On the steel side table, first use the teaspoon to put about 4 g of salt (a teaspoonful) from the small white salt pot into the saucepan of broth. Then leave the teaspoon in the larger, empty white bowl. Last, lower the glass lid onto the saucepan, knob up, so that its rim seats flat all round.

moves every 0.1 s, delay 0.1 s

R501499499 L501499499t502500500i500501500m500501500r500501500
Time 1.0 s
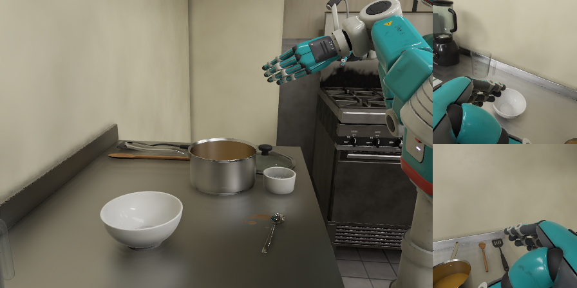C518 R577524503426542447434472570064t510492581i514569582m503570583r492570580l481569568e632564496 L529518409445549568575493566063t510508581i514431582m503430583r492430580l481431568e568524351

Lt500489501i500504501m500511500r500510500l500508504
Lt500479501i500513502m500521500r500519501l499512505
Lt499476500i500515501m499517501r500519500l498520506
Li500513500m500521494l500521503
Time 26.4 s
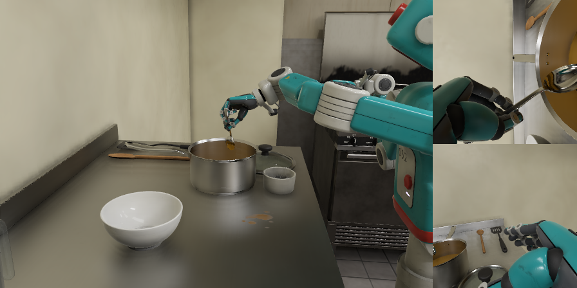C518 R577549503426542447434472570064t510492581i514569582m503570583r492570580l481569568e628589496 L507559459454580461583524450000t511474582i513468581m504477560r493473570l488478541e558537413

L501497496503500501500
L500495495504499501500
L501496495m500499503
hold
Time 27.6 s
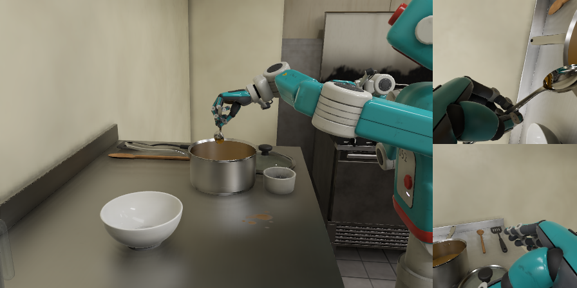C518 R577549503426542447434472570064t510492581i514569582m503570583r492570580l481569568e628589496 L499554443454584470587536467000t511474582i513468581m504478560r493474570l488478541e553536396

L479501454503493501500
L479503454502493501500m500497505e499503476
L479506454501493502500e500504478
L479507454500494502500e500505481
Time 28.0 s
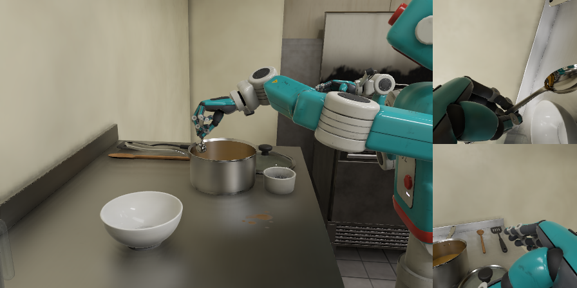C518 R577549503426542447434472570064t510492581i514569582m503570583r492570580l481569568e628590496 L490555424456584469590538477000t510474582i513468581m503477560r493474570l488478541e553538385

L479509454500494502500t501493498m501500502
L479509454500494503500
L480509454500494503500t501493498m501499503
L482508458500494503500
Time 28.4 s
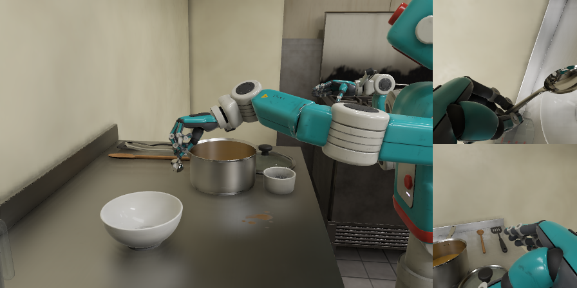C518 R577549503426542447434472570064t510492581i514569582m503570583r492570580l481569568e628589496 L480559405456583465590541485000t511475583i513468581m504478560r493474570l488478541e553541378

L484507463500494502500m501498504
L489505473499496501500t499492498m500497505
L494502482499498501500
L498501491500499501500m499499503
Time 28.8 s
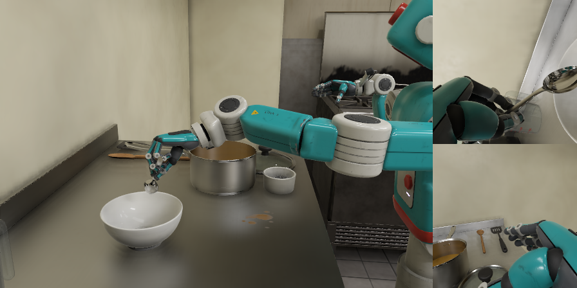C518 R577549503426542447434472570064t510492581i514569582m503570583r492570580l481569568e628589496 L474561391457582461590543491000t511475583i513468581m504478560r493473570l488478541e553543377

hold
Lt498492498m499498504
hold
hold
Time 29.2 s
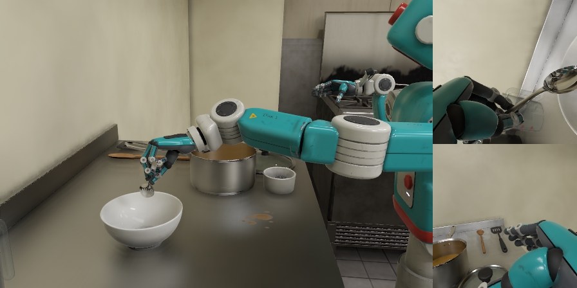C518 R577549503426542447434472570064t510492581i514569582m503570583r492570580l481569568e628589496 L473562390457581461590544492000t510475583i513468581m503477560r493473570l488478541e553543377

Lm501498504
L502499500t501492498m501500502
Lt502493498
Lm501500502
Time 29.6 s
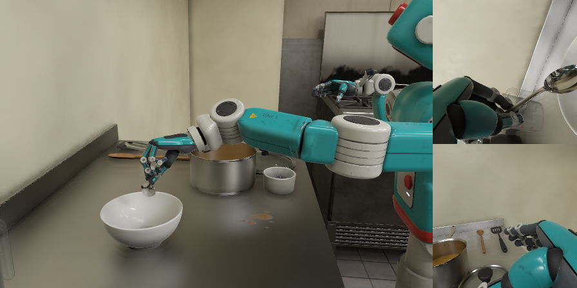C518 R577549503426542447434472570064t510492581i514569582m503570583r492570580l481569568e628589496 L473562390457581461590544492000t511475583i513468581m504477561r493474570l488478541e553543377

Lt500492498
Lt499492498m501499503
Lt498492498m500498504
L502502500
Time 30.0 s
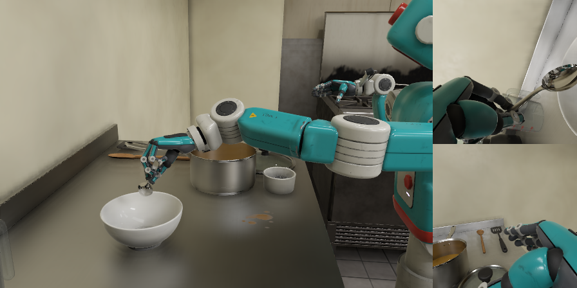C518 R577549503426542447434472570064t510492581i514569582m503570583r492570580l481569568e628589496 L473562390457581461590544492000t512475584i513467581m505478560r493473570l488478541e553543377

L502505500499501500500t499492498m499499503
L501511499t498492498m499498504
L500518499498502499500
L499524500497502499500t498491497
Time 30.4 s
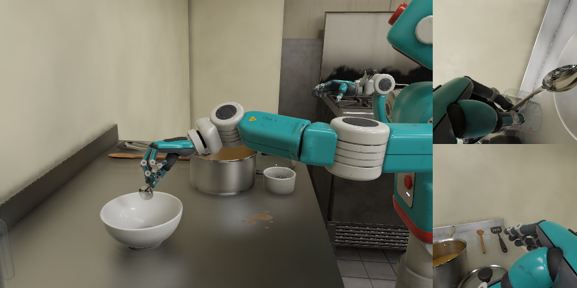C518 R577549503426542447434472570064t510492581i514569582m503570583r492570580l481569568e628589496 L473565390457581461590543490000t511475584i513467581m504477560r493473571l488478541e553546378

L499527500496502499500m499497504
L499525500496502500500
L500521500498502500500
L501516500499502500500
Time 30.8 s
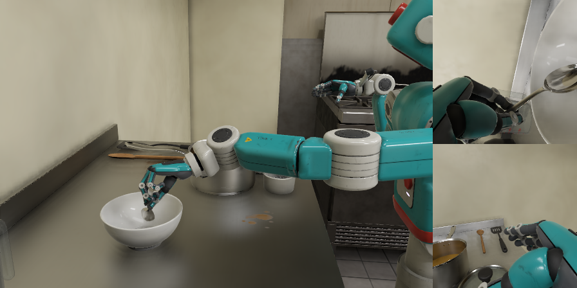C518 R577549503426542447434472570064t510492581i514569582m503570583r492570580l481569568e628589496 L471576391456579458590542485000t510474583i513467581m502477561r493473570l488478541e552551380

L501511499
L502508499
L502504499
L503502499
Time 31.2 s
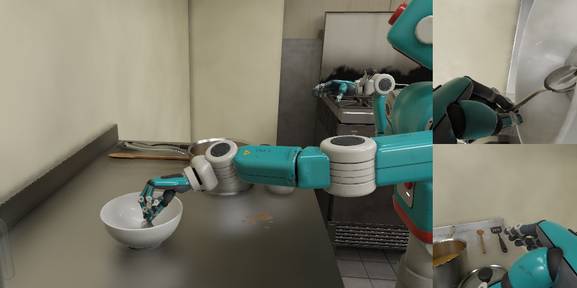C518 R577549503426542447434472570064t510492581i514569582m503570583r492570580l481569568e628589496 L471581391456579458589541483000t510474583i513467581m502477561r493473570l488478541e552553381

hold
hold
L502499499
hold
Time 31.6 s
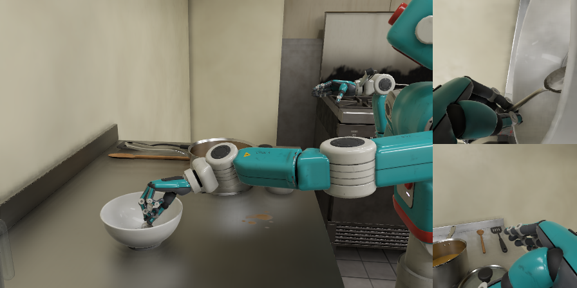C518 R577549503426542447434472570064t510492581i514569582m503570583r492570580l481569568e628589496 L471581391456579458589541483000t509474583i513467581m502477561r493473570l488478541e552553381

hold
Lt502508500i499497500m501501501r500494504
Lt505507500
Lt507507500i499497500m501502501r501494504
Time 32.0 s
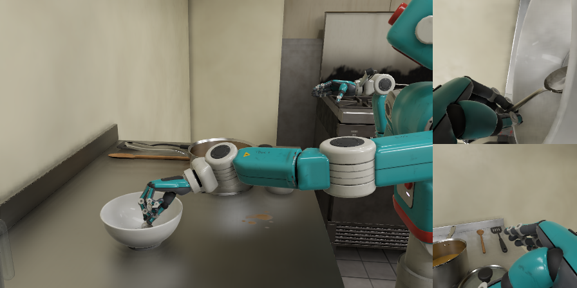C518 R577549503426542447434472570064t510492581i514569582m503570583r492570580l481569568e628589496 L471581391456579458589541483000t511477583i512466581m503477561r493470573l488478541e552553381

Lt501511500i499497500m501501501r501494503
Lt497507500i500496500m501500502r502494503
Lt495504500i500495501m501499503r501493503
Li501494502m500499503r499493503
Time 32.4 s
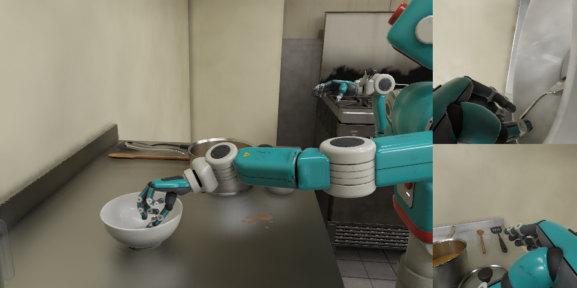C518 R577549503426542447434472570064t510492581i514569582m503570583r492570580l481569568e628589496 L471581391456579458589541483007t512487583i512462581m504478563r494463577l488478541e552553381

Lt498499499i501493501m500499501r499493502
Li501494501r498493502
Li501495500r499494501
Li501494500r499494501
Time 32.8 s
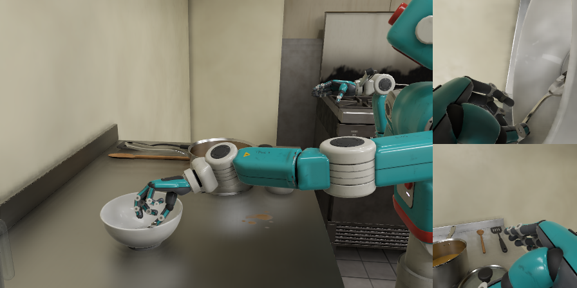C518 R577549503426542447434472570064t510492581i514569582m503570583r492570580l481569568e628589496 L471581391456579458589541483010t510486582i513454582m504477565r493454580l488478541e552553381

Li501494500r499494500
Li501495500
hold
hold
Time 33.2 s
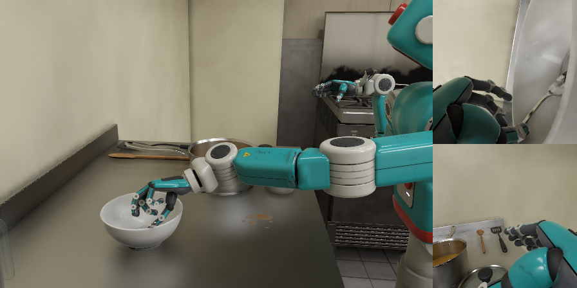C518 R577549503426542447434472570064t510492581i514569582m503570583r492570580l481569568e628589496 L471581391456579458589541483014t510486582i514448582m504477565r492447580l488478541e552553381

L503499498
hold
hold
hold
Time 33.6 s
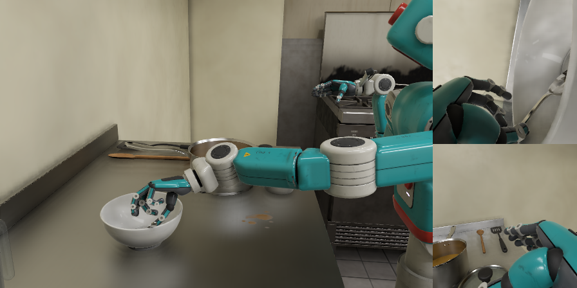C518 R577549503426542447434472570064t510492581i514569582m503570583r492570580l481569568e628589496 L471581391456579458590541483014t510486582i514447582m504477565r492447580l488478541e552553381

hold
Rr500495501l500499501
Ri501500500m501500500r500475497l501487504
Ri502500500r501459480l504466499
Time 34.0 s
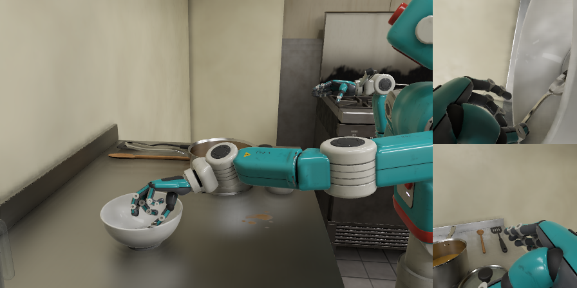C518 R577549503426542447434472570064t510492581i514569582m503570583r492567581l481568568e628589496 L471581391456579458589541483014t510486582i514447582m504477565r492447580l488478541e552553381

Rm501500500r502465467l505459481
Rm501500500r501483470l503473469
Rr501496484l501490475
hold
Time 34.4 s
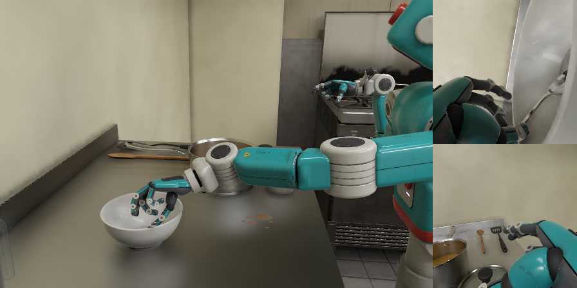C518 R577549503426542447434472570064t510492581i516569582m504570583r493527549l486525547e628589496 L471581391456579458589541483014t510486582i514447582m504477565r492447580l488478541e552553381

Rr500500496l501500497
R498499499501499500500l500501498 L503498499
R493499498501498499500r500500499l500500499 L504495500
R484499496502496496500r500500499l500500499 L506489501e500491496
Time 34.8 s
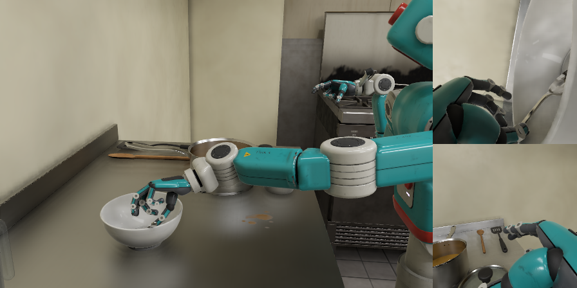C518 R576549503427542446433472569064t510492581i516569582m504570583r493526544l486526540e628589497 L471581391456579458589541483014t510486582i514447582m504477565r492447580l488478541e552553380

R474499495504494494500l500500499 L508482502500499500500
R466500494506493492500 L513477500500498500500
R462502493507493491500 L520472496500497500500
R463506492509494489500 L526469490500496500500
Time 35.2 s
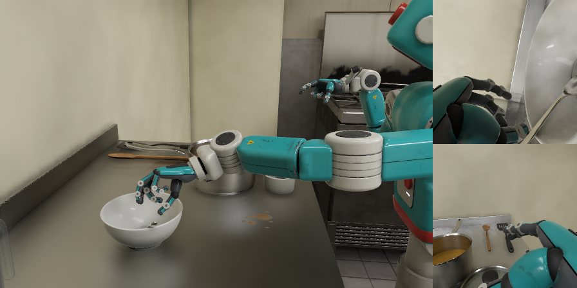C518 R564549501437552443425475561064t510492581i516569582m504570583r493526543l486526539e624581506 L475573392456579457590541485014t510486582i514447582m504477565r492447580l488478541e554547374

R466510492510495488500 L532468484500495500500
R471513494511497488500 L536470480500494500500
R475516497512499489500 L537475475500493500500
R479517499512500489500 L538482471500492499500
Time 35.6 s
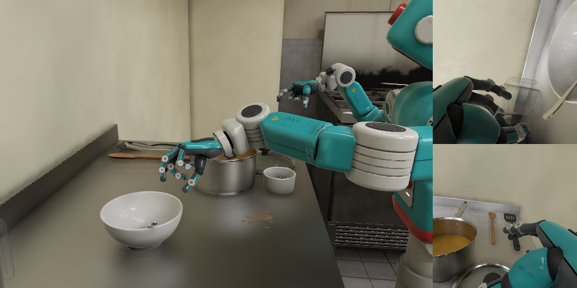C518 R550554498451570449417480552064t510492581i516569582m504570583r493526543l486526539e620570513 L488560385460579454591542492014t510486582i514447582m504477565r492447580l488478541e560541360

R483518501512501489500 L539489467500492499500e522493471
R487519504512502490500 L539494465500492500500
R490520508513503490500 L540496464500491500500
R493519510513503491500 L538496465500492500500
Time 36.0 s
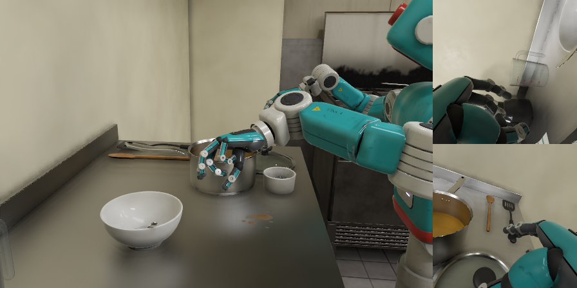C518 R543563500462585463415484551064t510492581i516569582m504570583r493526543l486526539e618559517 L504556371465579449591541502014t510486582i514447582m504477565r492447580l488478541e571540347

R495518509512502492500 L535497467500493500500
R497514508509502493500 L529497474500494500500
R499509506506502495500 L520498482500495500500
R500505503504501498500 L511499490
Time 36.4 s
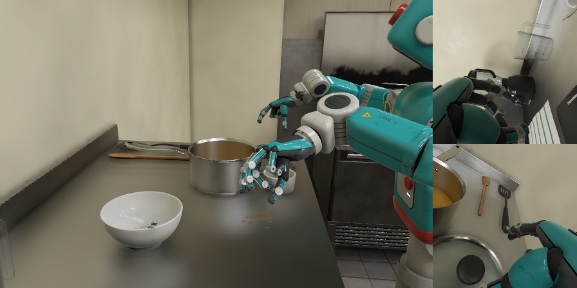C518 R540570504472593478415486551064t510492581i516569582m504570583r493526543l486526539e616552518 L518555359470579446590542511014t510486582i514447582m504477565r492447580l488478541e581542340

R501502501502500499500 L505499496
hold
hold
hold
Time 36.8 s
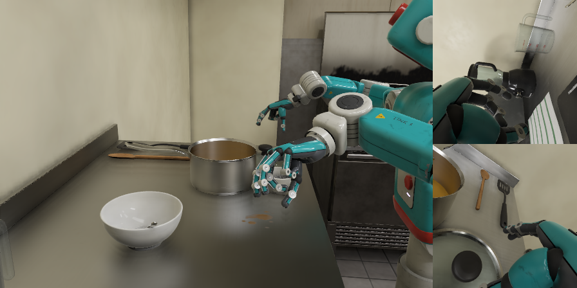C518 R540571505473594481415486551064t510492581i516569582m504570583r493526543l486526539e616551518 L519555358471579446590542512014t510486582i514447582m504477565r492447580l488478541e582542339

L501500499
R503499500
R504498499
hold
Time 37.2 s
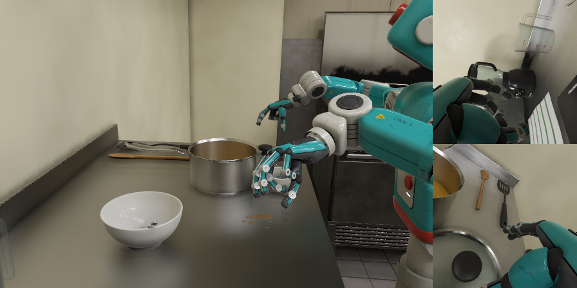C518 R540571505473594481415486551064t510492581i516569582m504570583r493526543l486526539e616551518 L519555357471579446590542512014t510486582i514447582m504477565r492447580l488478541e582543339

hold
hold
R500505499t500506501i500494501m500495500
R497512498
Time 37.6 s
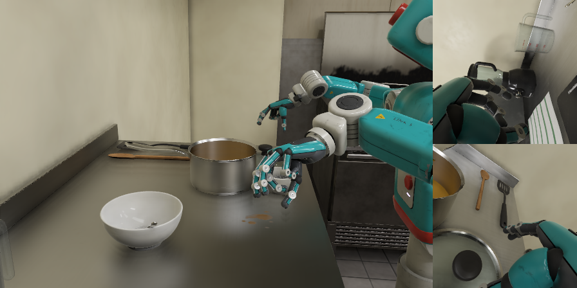C518 R540571505473594480415486551064t510492581i516569582m504570583r493526543l486526539e616551518 L519555357471579446590542512014t510486582i514447582m504477565r492447580l488478541e582543339

R494519496m500495500
R493524495t500504501m500498500
R496526496t500513501i499494501m500494500r500500499l500500499
R499524498t500505500i500498500m500497500r500501500l501500500
